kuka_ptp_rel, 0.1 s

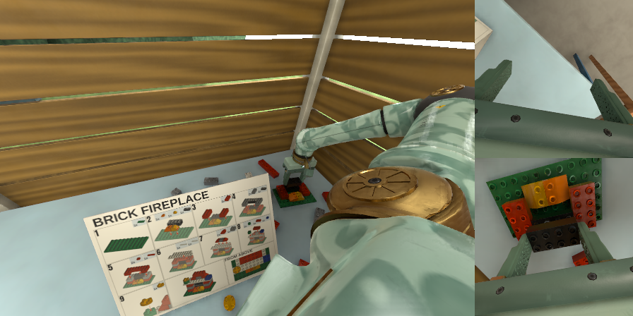R joints 61 106 -87 110 105 -62 59, 279 -560 802, 1 0 -100, 61 79 0, 63. L joints 106 73 -78 137 147 -125 109, 351 290 1009, 0 0 -100, 0 100 0, 110. Torso joints 264. Base. Head -48 40. Camera 154 -64 1310, 51 -57 -64, -74 -67 0

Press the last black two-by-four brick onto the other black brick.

R: GRIP(52.6)
